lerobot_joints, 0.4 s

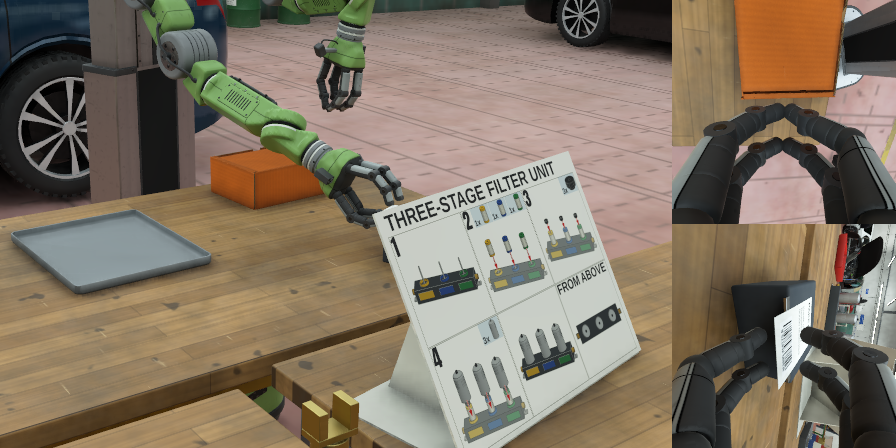R joints 10 17 12 47 48 -17 -43, 750 -270 80, 91 2 -42, 42 1 91, 29, tips 19 -23 147, 18 23 147, -18 23 147, -18 -23 147. L joints -22 -10 85 25 61 -140 62, 449 15 182, -20 -4 -98, -95 27 18, 0, tips 18 6 146, 18 -6 147, -18 -7 146, -18 5 146. Torso joints 792. Base. Camera 1522 -1650 602, -51 80 -33, 84 55 3
{"right_j1.pos": 9.9, "right_j2.pos": 16.5, "right_j3.pos": 12.2, "right_j4.pos": 47.1, "right_j5.pos": 47.6, "right_j6.pos": -17.4, "right_j7.pos": -42.6, "right_grip.pos": 23, "right_thumb_x.pos": 18.7, "right_thumb_y.pos": -22.6, "right_thumb_z.pos": 146.5, "right_index_x.pos": 18.4, "right_index_y.pos": 22.9, "right_index_z.pos": 146.6, "right_middle_x.pos": -18.4, "right_middle_y.pos": 22.9, "right_middle_z.pos": 146.7, "right_ring_x.pos": -18.4, "right_ring_y.pos": -23.2, "right_ring_z.pos": 146.9, "left_j1.pos": -22.4, "left_j2.pos": -10.1, "left_j3.pos": 85.0, "left_j4.pos": 24.7, "left_j5.pos": 60.9, "left_j6.pos": -139.9, "left_j7.pos": 62.3, "left_grip.pos": 0, "left_thumb_x.pos": 18.4, "left_thumb_y.pos": 6.4, "left_thumb_z.pos": 146.4, "left_index_x.pos": 18.4, "left_index_y.pos": -6.3, "left_index_z.pos": 146.5, "left_middle_x.pos": -18.4, "left_middle_y.pos": -7.2, "left_middle_z.pos": 146.4, "left_ring_x.pos": -18.4, "left_ring_y.pos": 5.5, "left_ring_z.pos": 146.3, "t1.pos": 792.4, "forward.pos": 0.0, "left.pos": 0.0, "turn_left.pos": 0.0}

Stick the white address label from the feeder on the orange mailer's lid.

{"right_j1.pos": 9.9, "right_j2.pos": 16.5, "right_j3.pos": 12.3, "right_j4.pos": 47.0, "right_j5.pos": 47.5, "right_j6.pos": -17.5, "right_j7.pos": -42.5, "right_grip.pos": 13, "right_thumb_x.pos": 18.7, "right_thumb_y.pos": -14.6, "right_thumb_z.pos": 146.5, "right_index_x.pos": 18.4, "right_index_y.pos": 15.4, "right_index_z.pos": 146.6, "right_middle_x.pos": -18.4, "right_middle_y.pos": 15.5, "right_middle_z.pos": 146.7, "right_ring_x.pos": -18.4, "right_ring_y.pos": -14.1, "right_ring_z.pos": 147.0, "left_j1.pos": -22.4, "left_j2.pos": -10.0, "left_j3.pos": 84.9, "left_j4.pos": 24.7, "left_j5.pos": 60.9, "left_j6.pos": -139.9, "left_j7.pos": 62.3, "left_grip.pos": 0, "left_thumb_x.pos": 18.4, "left_thumb_y.pos": 4.5, "left_thumb_z.pos": 144.3, "left_index_x.pos": 18.4, "left_index_y.pos": -1.3, "left_index_z.pos": 145.0, "left_middle_x.pos": -18.4, "left_middle_y.pos": -3.0, "left_middle_z.pos": 144.5, "left_ring_x.pos": -18.4, "left_ring_y.pos": 1.6, "left_ring_z.pos": 144.7, "t1.pos": 792.4, "forward.pos": 0.1, "left.pos": 0.0, "turn_left.pos": 0.0}
